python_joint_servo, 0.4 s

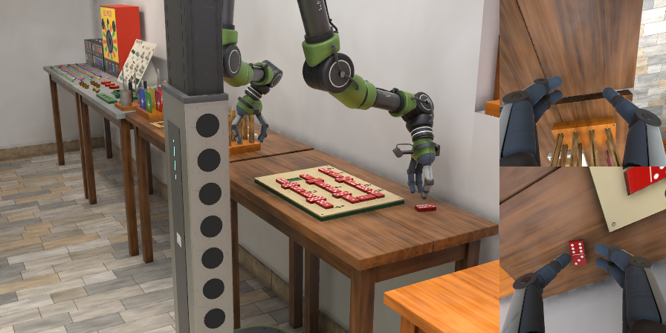R joints -10 10 64 -36 -92 -63, 478 -217 857, -1 1 -100, 22 98 0, 35, tips 0 -27 145, 12 26 147, -12 26 147. L joints 42 -20 101 -31 -107 -53, 194 394 901, 0 0 -100, -99 15 0, 60, tips 0 39 146, 12 -38 147, -12 -38 147. Torso joints 834. Base. Camera -584 -1649 1452, 34 90 -29, 93 -36 -2
right.servo_j([-0.171, 0.174, 1.112, -0.628, -1.598, -1.096])
right.gripper.move(0.035)
right.move_thumb(0.000, -0.027, 0.145)
right.move_index(0.012, 0.026, 0.147)
right.move_middle(-0.012, 0.026, 0.147)
left.servo_j([0.729, -0.341, 1.771, -0.546, -1.871, -0.930])
left.gripper.move(0.060)
left.move_thumb(0.000, 0.039, 0.146)
left.move_index(0.012, -0.038, 0.147)
left.move_middle(-0.012, -0.038, 0.147)
torso.move(0.834)
base.move(0.000, 0.000, 0.000)

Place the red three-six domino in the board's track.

right.servo_j([-0.144, 0.209, 1.015, -0.659, -1.498, -1.112])
right.move_index(0.012, 0.025, 0.147)
left.move_index(0.012, -0.039, 0.147)
left.move_middle(-0.012, -0.039, 0.147)
